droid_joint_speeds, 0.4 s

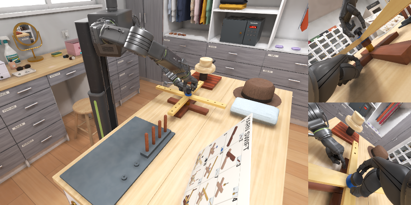R joints 97 44 -128 104 62 -23 35, 520 -135 117, 0 0 -100, 72 70 0, 42, tips 12 12 104, 20 67 106, 5 67 105, -8 34 55, -18 33 50. L joints 28 25 -66 84 -1 -13 48, 507 -29 -2, 29 -41 -86, -69 54 -49, 0, tips 28 -66 79, 24 -92 102, 4 -33 54, -8 -32 49, -18 -32 46. Torso joints 843. Base. Camera 499 -1090 629, -16 83 -54, 98 18 -1

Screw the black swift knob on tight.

[0.00, 0.00, 0.00, 0.00, 0.00, 0.00, 0.00, 0.66, 0.000, 0.014, 0.000, 0.000, -0.023, 0.000, 0.002, -0.021, 0.000, 0.000, 0.000, 0.000, 0.000, 0.000, 0.000, 0.00, 0.00, 0.00, 0.00, 0.00, 0.00, 0.00, 1.00, 0.000, 0.000, 0.000, 0.000, 0.000, 0.000, 0.000, 0.000, 0.000, 0.000, 0.000, 0.000, 0.000, 0.000, 0.000, 0.000, 0.000, 0.000, 0.000]
